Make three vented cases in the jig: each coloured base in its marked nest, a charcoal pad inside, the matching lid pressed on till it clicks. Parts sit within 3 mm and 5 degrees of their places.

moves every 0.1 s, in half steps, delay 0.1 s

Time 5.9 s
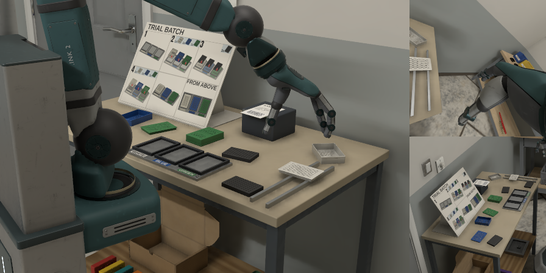C521 R546595512500600501600500499096t515488623i521606624m504606625e433514508

hold
Rm500498500
Ri498500500m500481499
Ri496500500m500456485
Ri495500500m501444462
Rm502457456
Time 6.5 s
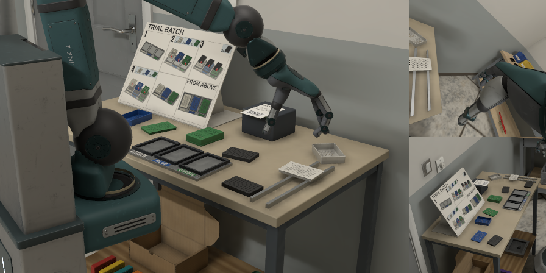C521 R546595512500600501600500499081t515488623i518606624m504563611e433514508

Ri498500500m502481468
hold
Rm501499493
Rm500500495
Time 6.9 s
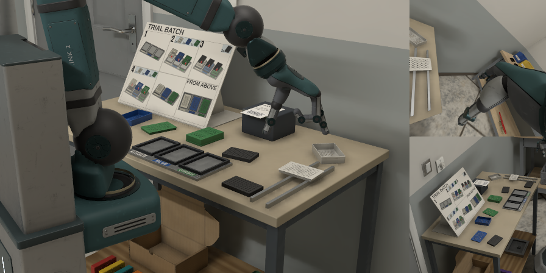C521 R546595512500600501600500499072t515488623i516605624m506544579e433514508

R503502515501496498500
R509504540502490497500
R515508568502484494500
R516510589503480492500
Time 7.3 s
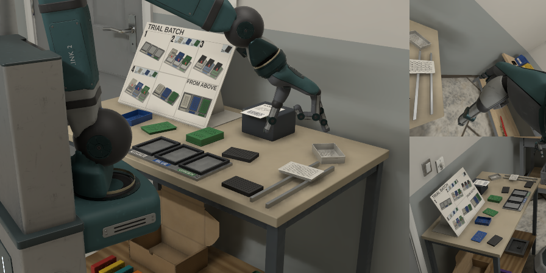C521 R547596518502600501600498504072t515488623i516605624m506544575e434514507

R515510601506478492500
R511512608506478492500
R504512611507476491500
R499512611507478491500
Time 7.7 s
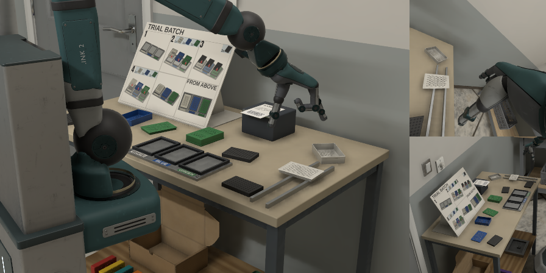C521 R551598538507600505598492521072t515488623i516605624m506544574e440513506

R492510611508478493500
R484510610508478493500
R477512609509478495500
R470512609509478495500
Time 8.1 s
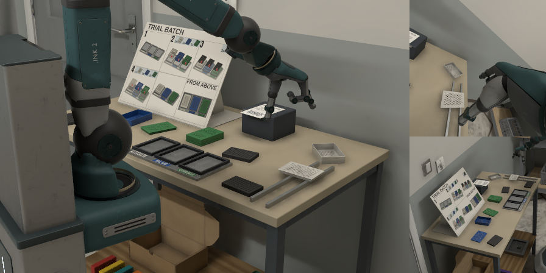C521 R549600561511599511592486536072t515488623i516605624m506544574e447513507

R466512608509478495500
R461512604509478495500
R455510602511478496500
R449510600511478496500
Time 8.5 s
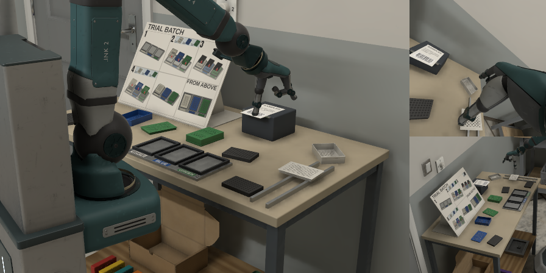C521 R541603585512597520584479551072t515488623i516605624m506544574e453513511

R444512596510478497500
R441512594510480497500
R435510592511480499500
R431510588511480499500
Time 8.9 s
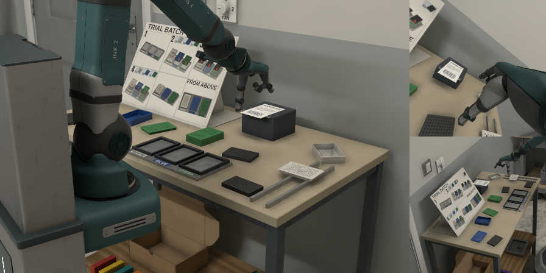C521 R530606605510595528575474561072t515488623i516605624m506544574e457513516

R427512583508478499500
R422512579508478499500
R418516575509480502500
R417520572508482503500
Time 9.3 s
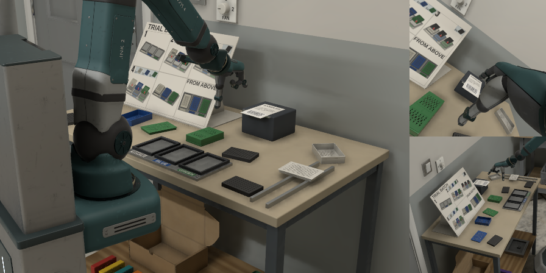C521 R516608620507594534565470569072t515488623i516605624m506544574e458514520

R428534558500488510500
R444550542489496520500
R463558524485504526500
R481558508482510526500
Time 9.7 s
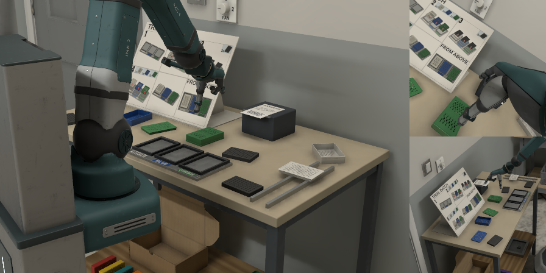C521 R503617630495595531563479574072t515488623i516605624m506544574e460516529

R493550499483512522500
R498538496486510517500
R500522497491508511500
R500510497
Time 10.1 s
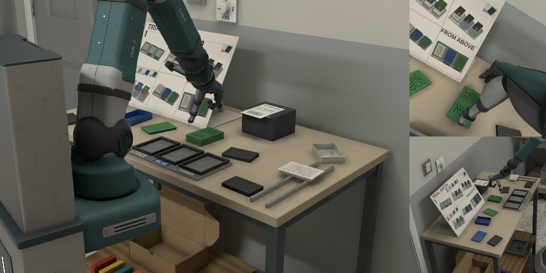C521 R501627630482596520571498570072t515488623i516605624m506544574e463519537

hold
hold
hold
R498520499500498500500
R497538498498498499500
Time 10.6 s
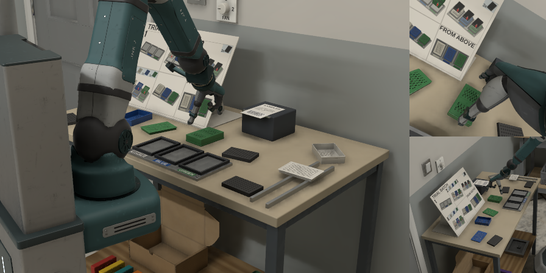C521 R501627630481596520572499570072t515488623i516605624m506544574e464519537

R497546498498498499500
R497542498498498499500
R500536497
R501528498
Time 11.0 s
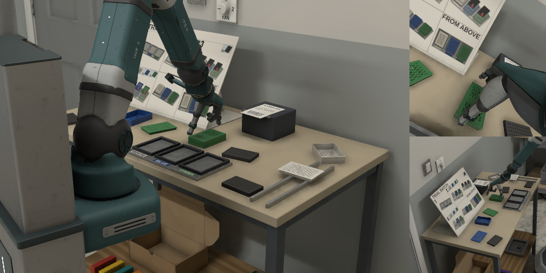C521 R500636629482597518570500571072t515488623i516605624m506544574e466522543

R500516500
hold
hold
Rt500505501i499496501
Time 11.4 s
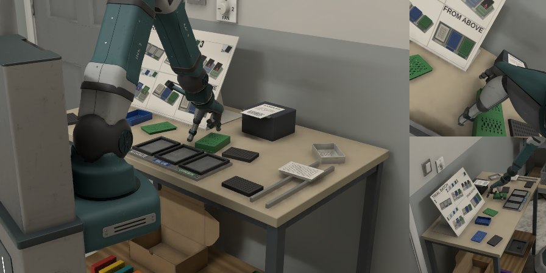C521 R500640629482597518570500571068t515490624i515603625m506544574e467523545

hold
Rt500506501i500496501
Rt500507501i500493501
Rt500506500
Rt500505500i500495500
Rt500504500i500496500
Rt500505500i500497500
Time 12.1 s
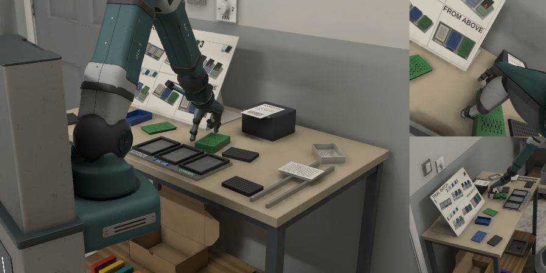C521 R500640629482597518570500571051t515502624i515592626m506544574e467523545

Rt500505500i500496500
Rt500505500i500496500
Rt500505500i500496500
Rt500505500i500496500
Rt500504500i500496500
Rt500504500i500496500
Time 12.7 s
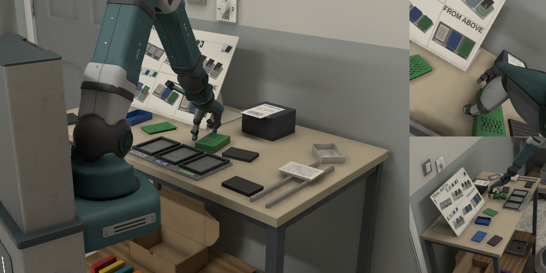C521 R500640629482597518570500571043t515508624i515587626m506544574e467523545

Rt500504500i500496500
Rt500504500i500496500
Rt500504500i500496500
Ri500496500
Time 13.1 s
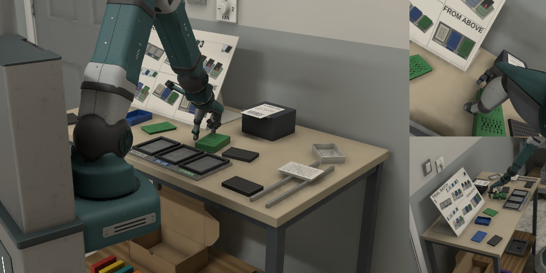C521 R500640629482597518570500571036t515512624i515582626m506544574e467523545

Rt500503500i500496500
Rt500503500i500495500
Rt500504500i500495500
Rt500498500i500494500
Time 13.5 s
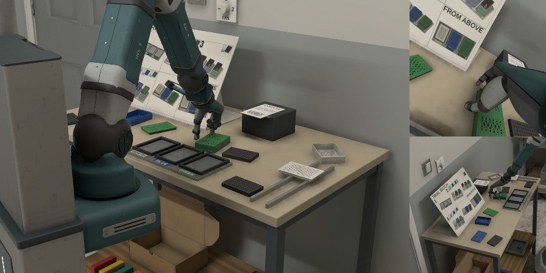C521 R500640629482597518570500571029t515516624i515577626m506544574e467523545

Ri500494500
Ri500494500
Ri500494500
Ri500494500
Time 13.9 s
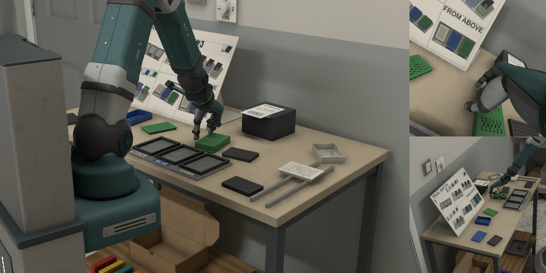C521 R500640629482597518570500571029t515513624i516570626m506544574e467523545

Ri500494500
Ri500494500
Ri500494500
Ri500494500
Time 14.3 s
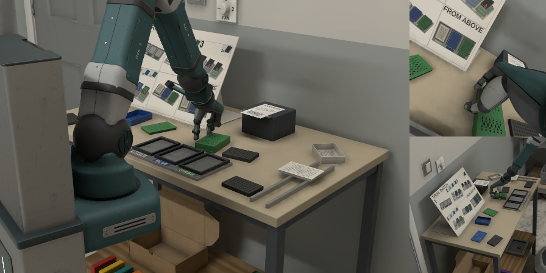C521 R500640629482597518570500571026t515513624i516563626m506544574e467523545

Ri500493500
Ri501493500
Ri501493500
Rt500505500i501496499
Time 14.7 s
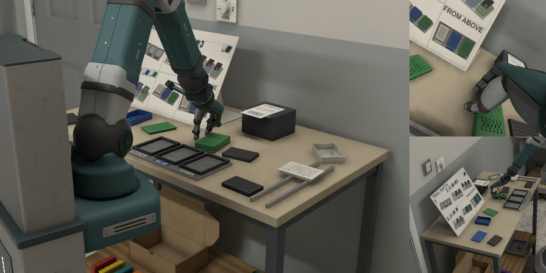C521 R500640629482597518570500571021t515513624i516555626m506544574e467523545

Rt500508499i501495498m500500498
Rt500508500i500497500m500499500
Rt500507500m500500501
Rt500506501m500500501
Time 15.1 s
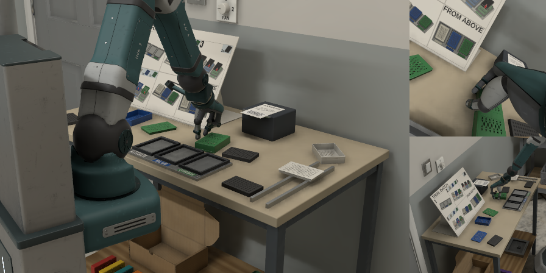C521 R500640629482597518570500571011t515521624i517551625m506543574e467523545

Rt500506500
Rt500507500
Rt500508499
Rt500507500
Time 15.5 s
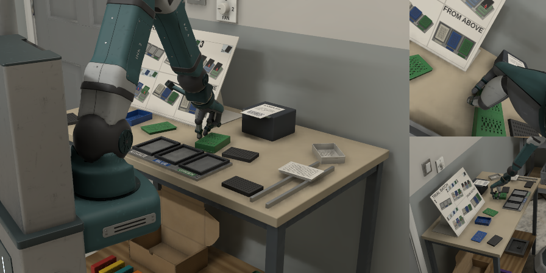C521 R500640629482597518570500571003t515529624i517551625m506544574e467523545

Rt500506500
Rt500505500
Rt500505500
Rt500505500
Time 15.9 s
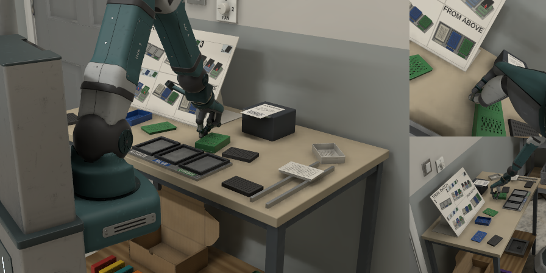C521 R500640629482597518570500571000t516535624i517551625m506544574e467523545

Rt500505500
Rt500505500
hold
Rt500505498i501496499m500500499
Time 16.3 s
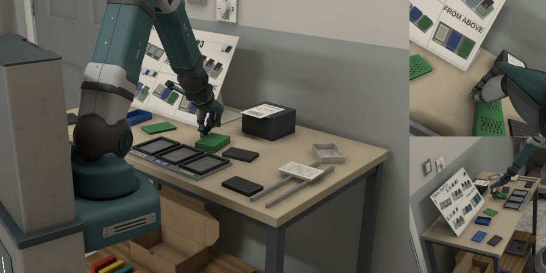C521 R500640629482597518570500571000t516539625i517552625m506544574e467523545

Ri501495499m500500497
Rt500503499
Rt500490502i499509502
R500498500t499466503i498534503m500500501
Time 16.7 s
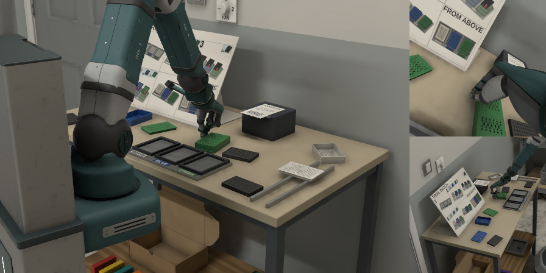C521 R500640629482597518570500571000t515539625i517551625m506544572e467523545

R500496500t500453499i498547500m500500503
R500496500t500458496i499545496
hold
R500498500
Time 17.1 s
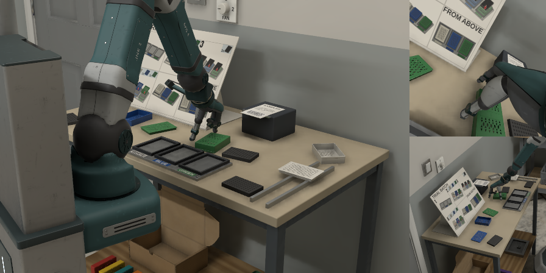C521 R500639629482597518570500571061t515494625i515596627m506543574e467523545

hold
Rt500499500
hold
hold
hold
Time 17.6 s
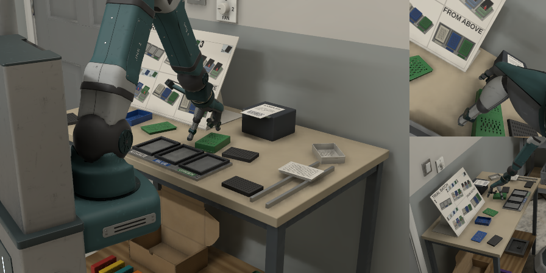C521 R500639629482597518570500571071t515487623i515603625m506544575e467523544

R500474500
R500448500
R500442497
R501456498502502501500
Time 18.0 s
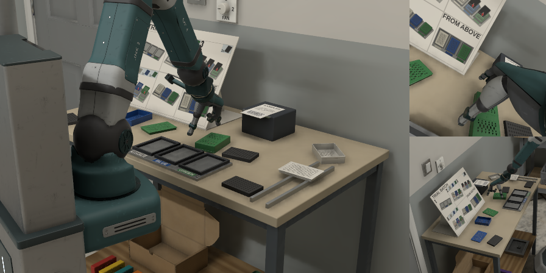C521 R500632629482597519570499571070t515488623i515603625m506544575e465520539

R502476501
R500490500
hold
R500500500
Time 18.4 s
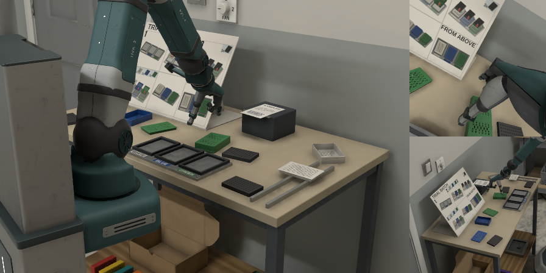C521 R501627629482596519571499570070t515488623i515603625m506544575e464519537

hold
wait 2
R500472500
R500442500
R498420499
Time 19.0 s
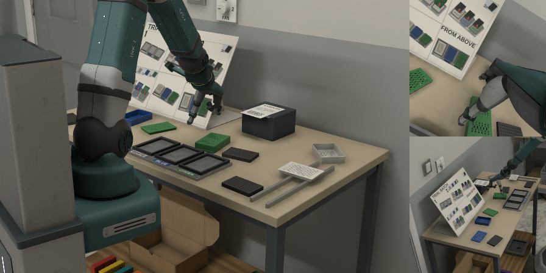C521 R501625629482596519571499570070t515488623i515603625m506544575e463518536

R500412500
R500426500499500502500
R500448500
R502474501
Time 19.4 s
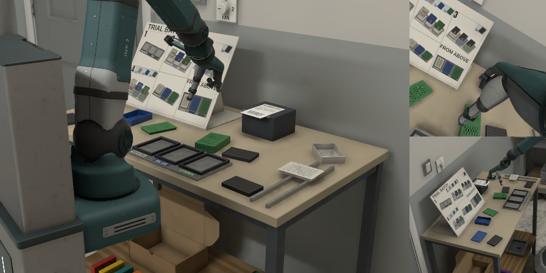C521 R501607629481596519571500570070t515488623i515603625m506544575e458515526

R500492500
hold
hold
B500500497
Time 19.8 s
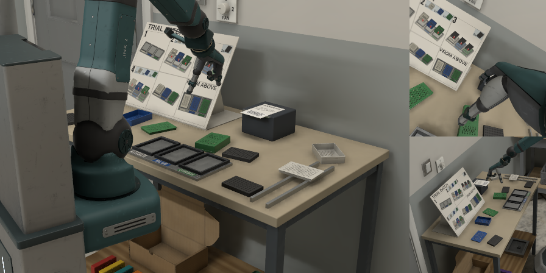C521 R501605629481596519571500570070t515488623i515603625m506544575e458515525

B500500486
B500500471
R503500500 B500500457
B500500446
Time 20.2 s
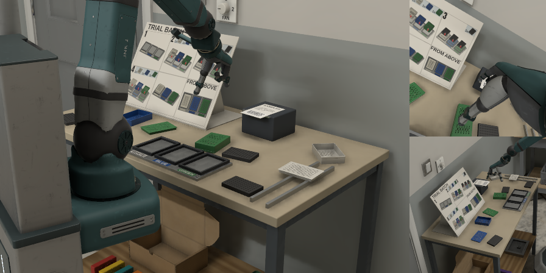C521 R508605625482596520575500566070t515488623i515603625m506544575e459515525

B500500437
R501500498 B500500431
B500500428
B500500428
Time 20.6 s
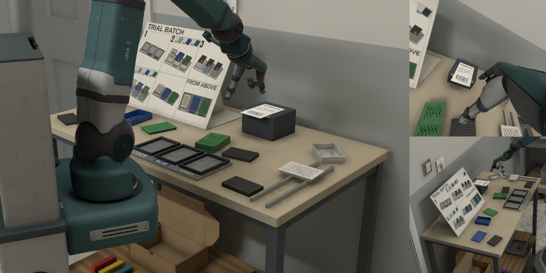C521 R531605609487596523587500550070t515488623i515603625m506544575e463515520

B500500432
R500500500500500500500 B500500439
B500500449
B500500462
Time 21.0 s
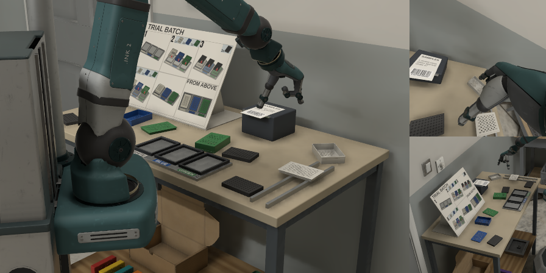C521 R551605588491596525595500532070t515488623i515603625m506544575e467515514

B500500476
B499500490
R499500502 B490500498
B475500501
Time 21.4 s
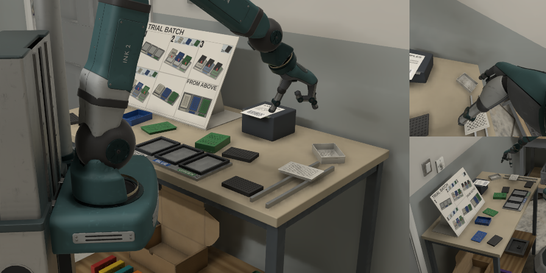C521 R555605581493596526597500526070t515488623i515603625m506544575e467515512

B463500501
B459500501
B466500500
B480500500
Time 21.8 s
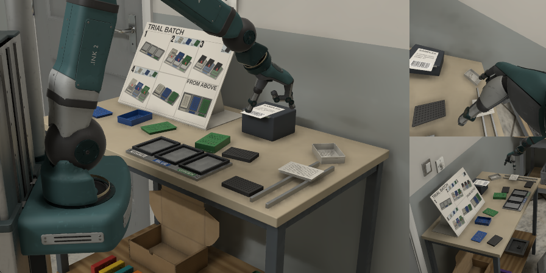C521 R540605580493596526596500526070t515488623i515603625m506544575e454515511

hold
R504502501
hold
hold
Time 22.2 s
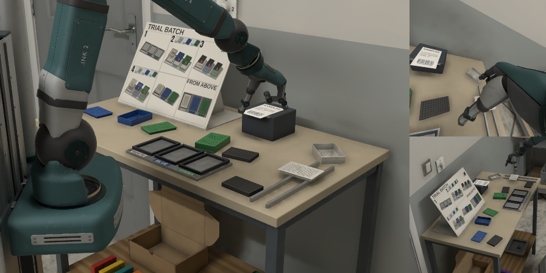C521 R537605580493596526596500526070t515488623i515603625m506544575e449515511

hold
hold
R487508513499490494500
R475516529497480488500
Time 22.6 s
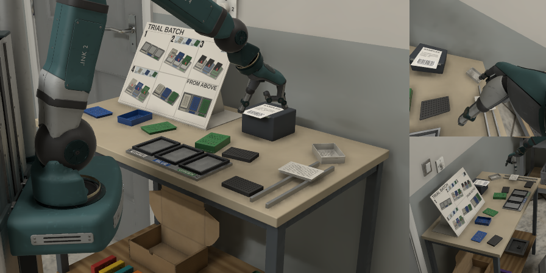C521 R537605580493596526596499527070t515488623i515603625m506544575e449515511

R466524540495474483500
R461528546496470482500t500501500
R453532552496468482500
R448534559495468483500i500502499
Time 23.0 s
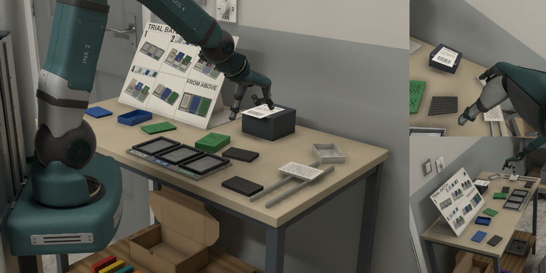C521 R530610589501598522588489546070t515489623i515603625m506544575e449515513

R448536563493466487500
R445538566490466490500
R444538568489466491500i500503499
R445538566487468494500
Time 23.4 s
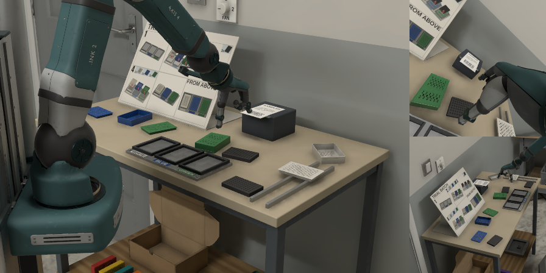C521 R519619602506599516572485568068t515489623i515601625m506544575e451517519

R448534563483470499500
R453530557479472501500
R461524546480476502500
R472516532486484502500
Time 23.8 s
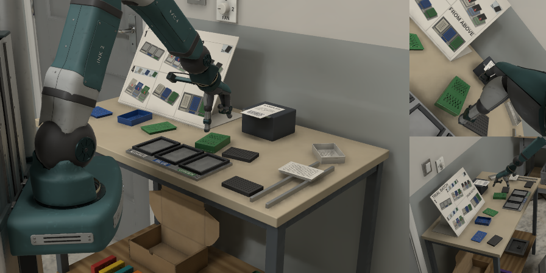C521 R508626615505600501553496585069t515489623i515602625m506544575e454521530

R484508518493492502500
R491502508497496500500
hold
hold
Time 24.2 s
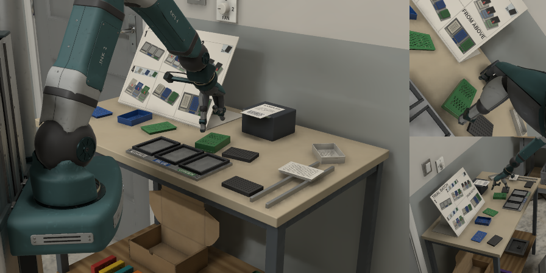C521 R506628617504600498549500587069t515489623i515602625m506544575e454522532

R500500500
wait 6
R500520500
R500538500
R500544500
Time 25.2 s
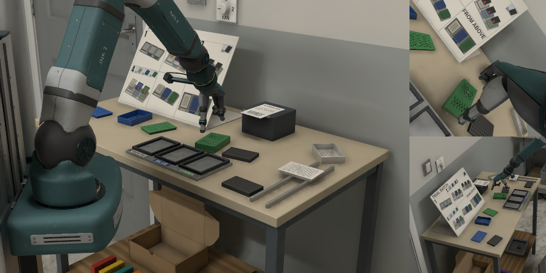C521 R506631617504600498549500587069t515489623i515602625m506544575e456523534

R500542500
R500536497
R500528497
R500514500
